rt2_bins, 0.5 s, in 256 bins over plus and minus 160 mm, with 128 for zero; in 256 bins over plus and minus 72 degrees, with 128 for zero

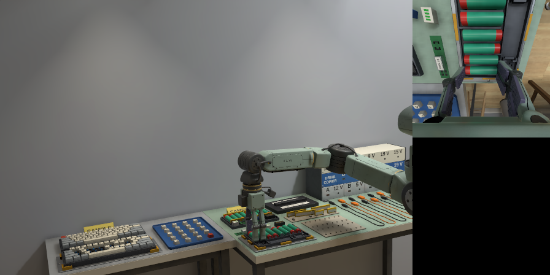R 657 322 835, 0 0 -100, -97 25 0, 64. Camera -548 1328 1453, 81 -56 -18, -58 -82 -6

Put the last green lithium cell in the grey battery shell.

0 128 128 128 128 128 128 87
